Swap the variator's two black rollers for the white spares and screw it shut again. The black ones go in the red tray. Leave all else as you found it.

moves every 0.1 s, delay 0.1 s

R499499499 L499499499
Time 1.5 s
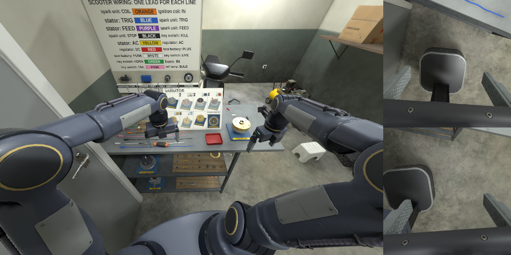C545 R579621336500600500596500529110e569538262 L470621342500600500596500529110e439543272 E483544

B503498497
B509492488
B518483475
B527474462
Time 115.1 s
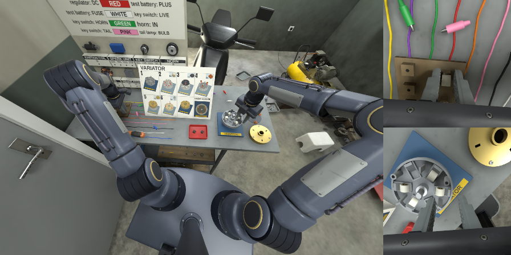C559 R571641345500600500560500420034e598552278 L395664378500600500501500400020e422560319 E517559

R568497501500511499500 L500499499500500500497
R566496501500510499500e517508491
R567496501500510500500e518511494 L500499499500500500497
R567497500500510500500e517512497
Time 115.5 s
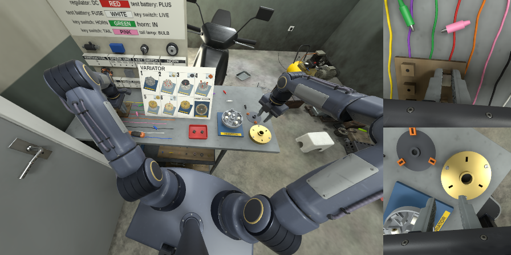C559 R595640346500600500549500413034e605554273 L395664378500600500501500400014e422560319 E517559

R561497500500509500500e513512500 L501499499500500500497
R553497501500508499500e511513503 L501499499500500500497
R540497500500506499500 L500499499500500500497
R526498500500504499500 L500499499501500500497
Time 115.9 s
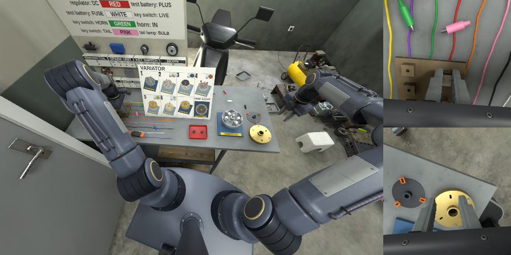C559 R624638347499600500535500406034e611559272 L395664378500600500501500400014e422560320 E517559

R513499499501502500500
hold
hold
L500499499500500500497
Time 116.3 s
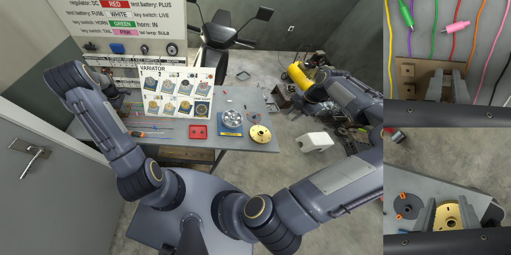C559 R631638347499600500532500405034e613561273 L395664378500600500501500400014e422560319 E517559

hold
hold
R499499499 L499499499
hold
hold
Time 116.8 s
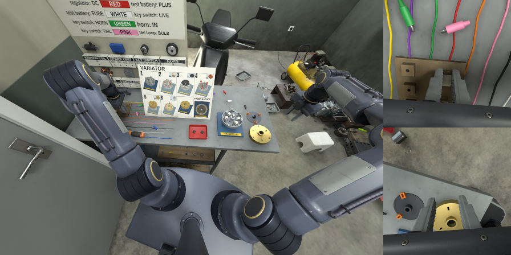C559 R631638347500600500532500405034e612561273 L395664378500600500501500400014e422560319 E517559

L500500499
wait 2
L500490499
L502481498
R500499499 L508474494500499500500
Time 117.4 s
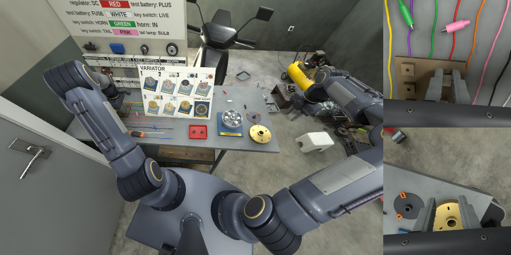C559 R630638347500600500532500405034e612561273 L394664378500600500501500400014e422560319 E517559

L518475488500497500500
L532480480500494500500
L545487472500491500500
L555491469500490500500
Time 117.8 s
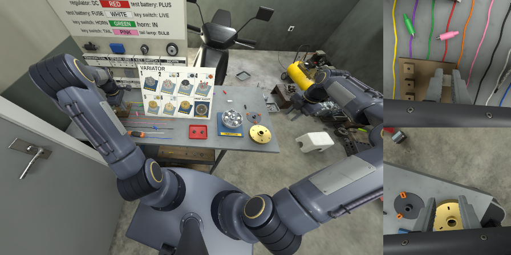C559 R630638347500600500532500405034e613561273 L402654373500600500506500400014e426551312 E517559

L559491471500489500500
L561492473499489500500
L562492475499489499500
L563492478500489499500
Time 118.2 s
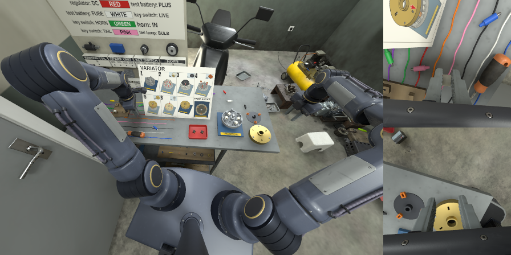C559 R630638347500600500532500405034e612561273 L425650362499600501521501402014e433541301 E517559

L564492481500489500500
L564492484499489500500
L565492486499489499500
L566492487500489499500
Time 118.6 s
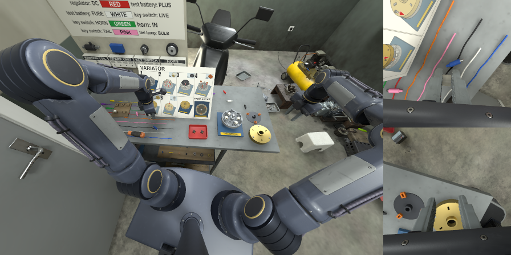C559 R630638347500600500532500405034e612561273 L448648355499600501534501406014e439537296 E517559

L564493490500489499500
L564493492500489500500e527499510
L566492493500489500500e532500511
L567492494500489499500
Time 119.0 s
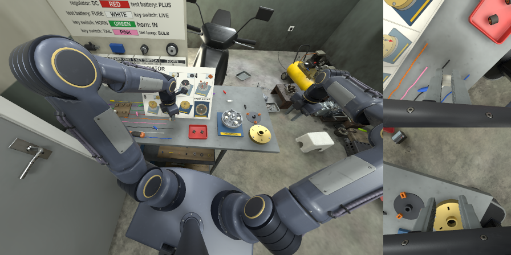C559 R630638347500600500532500405034e612561273 L479644350499600500550501413014e447536298 E517559

L565492497500489499500
L565492498500489499500
L565493499500489499500
L566492500500489499500
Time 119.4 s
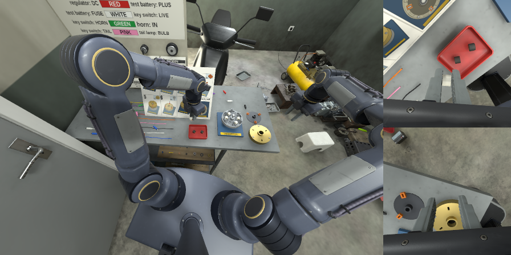C559 R630638347500600500532500405034e612561273 L504641348499600500562501421014e462537303 E517559

L566492502500489500500
L564492503500489500500
L564493503500489499500
L557495503500490499500
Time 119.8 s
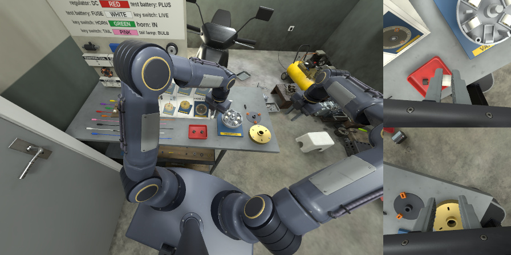C559 R630638347500600500532500405034e612561273 L535638349499600500575501434014e480542307 E517559

L546498503500492499500
L531504502500495499500
L517510501501497499500
L508513500
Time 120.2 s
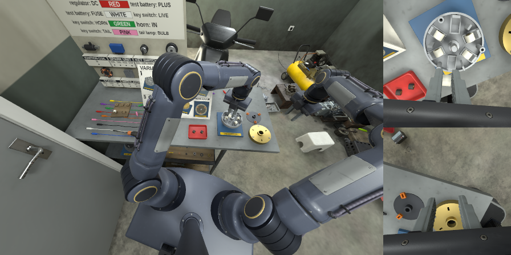C559 R630638347500600500532501405034e612561273 L554638351500600500582500443014e495550309 E517559

L503514500
L501516500
L499516500
L499515500
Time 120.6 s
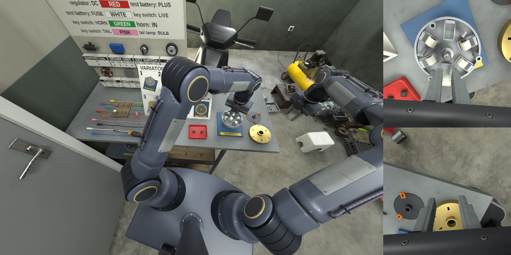C559 R630638347500600500532500405034e612561273 L557643351500600500583500444014e498552310 E517559

L498513499
L498508499
hold
hold
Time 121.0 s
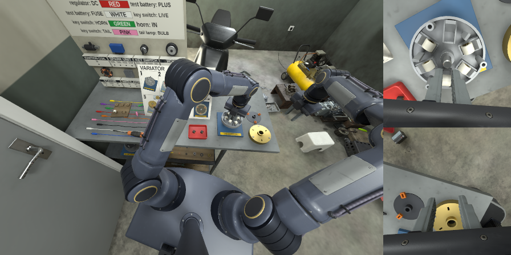C559 R630638347499600500532500405034e612561273 L557649351500600500583500444014e499554311 E517559

hold
hold
hold
L498499500
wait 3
L499500499
hold
L499502500
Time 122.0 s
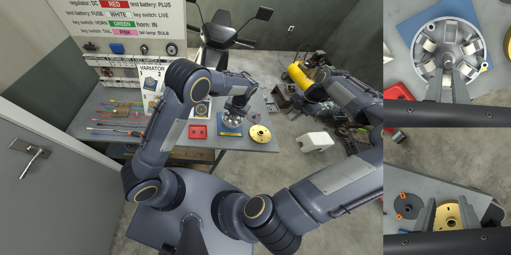C559 R630638347499600500532500405034e612561273 L557649351500600500583500444014e499554311 E517559

L498503500
L498503500
L499503499
L499504499
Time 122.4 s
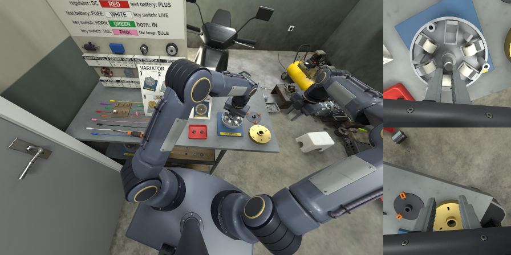C559 R630638347499600500532500405034e612561273 L557651351500600500583500444014e499554312 E517559

L498504499
L498503499
hold
hold
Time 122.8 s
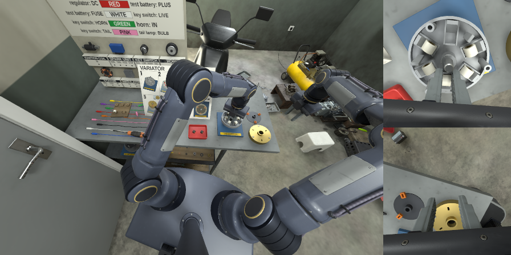C559 R630638347499600500532500405034e612561273 L557652351500600500583500444014e500555312 E517559

L499499499500500500504
hold
hold
hold
hold
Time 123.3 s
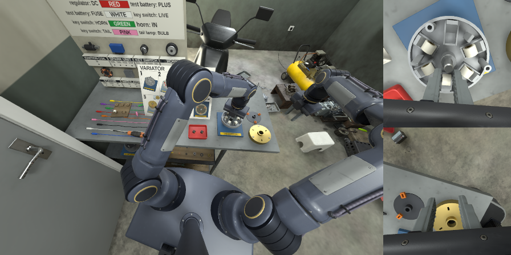C559 R630638347499600500532500405034e612561273 L557652351500600500583500444018e500555312 E517559

hold
hold
L499490500
L497480500500500500511
L492472499500501500500
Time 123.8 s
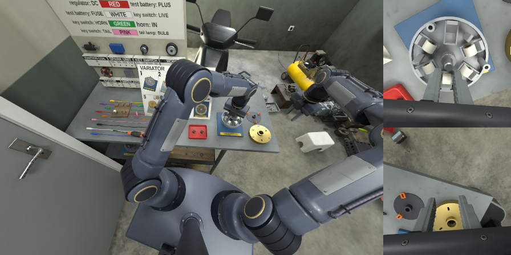C559 R630638347499600500532500405034e612561273 L557651351500600500583500444018e500555312 E517559

L484471499500502500500
L467480499500505500500
L452492500500507500500
L440500500500508500500
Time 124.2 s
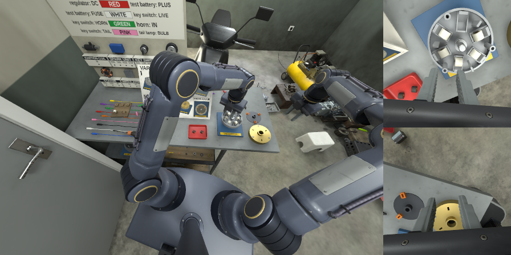C559 R630638347499600500532500405034e612561273 L547641351500600500580500440029e492549309 E517559

L436502500499509500500
L432503500500510500500
L433503500500511500500
L433503501500511501500
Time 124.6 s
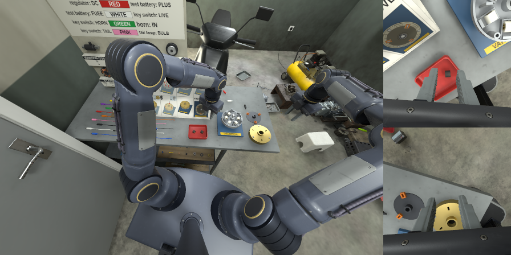C559 R630638347499600500532500405034e612561273 L521642351501600500571500430029e474541308 E517559

L432503502500510501500
L432504502500510500500
L433504502500510500500
L433503503500510501500
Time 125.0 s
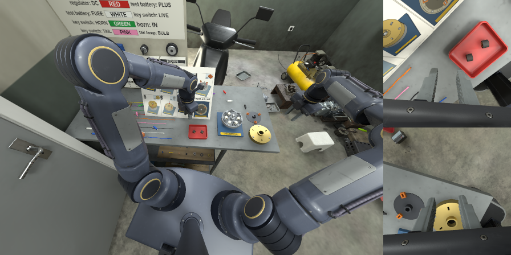C559 R630638347499600500532500405034e612561273 L493644352501600500559500420029e456538304 E517559

L434503503500510501500
L434503504500510500500
L434503505500510500500
L433503506500510501500
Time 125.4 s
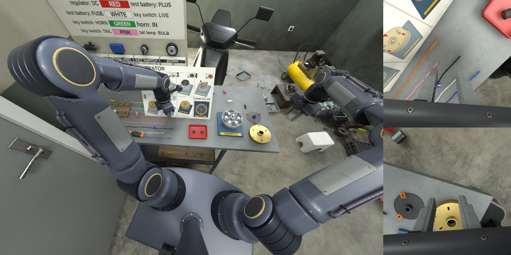C559 R630638347499600500532500405034e612561273 L466645354501600500547500412029e443537298 E517559

L433503507500510501500
L435503508500510501500
L435504509500510500500
L434504510500511500500
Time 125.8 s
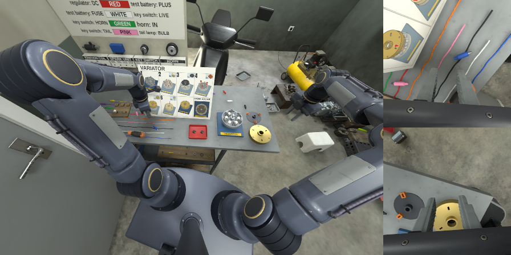C559 R630638347500600500532500405034e612561273 L442646357500600500536500407029e436538296 E517559

L434503512500511500500
L435503514501510501500
L435504516501510501500
L436503519500510501500
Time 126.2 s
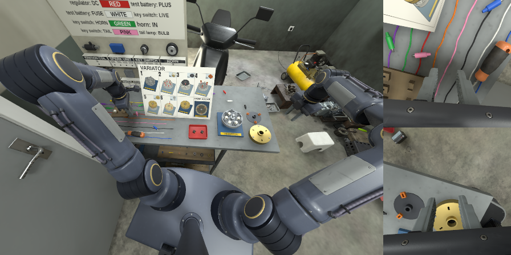C559 R630638347500600500532500405034e612561273 L411648363500600500520500402029e431542301 E517559

L440503522500510500500
L445503524501510500500
L454503523501509501500e485528525
L465502519500506501500
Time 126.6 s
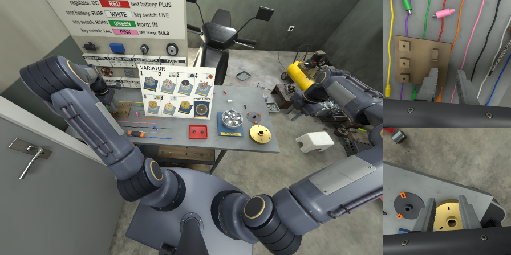C559 R630638347500600500532500405034e613561273 L387650372501600500506500400029e422553311 E517559

L478501513500504500500
L491500506501502500500
L498499501
hold
